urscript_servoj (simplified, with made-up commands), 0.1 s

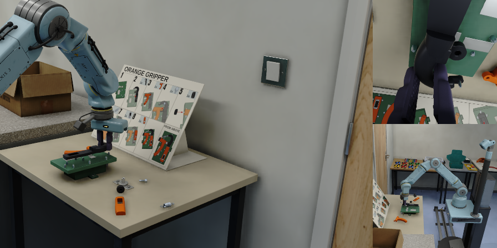R joints 0 43 20 91 -34 55 -11, 612 128 83, 3 0 -100, -42 91 -1, 17. Torso joints 540. Base. Camera -157 -942 544, 70 66 -28, 70 -71 6
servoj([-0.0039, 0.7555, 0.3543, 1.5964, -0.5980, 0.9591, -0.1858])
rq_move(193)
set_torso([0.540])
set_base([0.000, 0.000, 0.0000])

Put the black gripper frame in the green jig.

servoj([-0.0015, 0.7588, 0.3572, 1.5982, -0.6010, 0.9543, -0.1981])
rq_move(220)
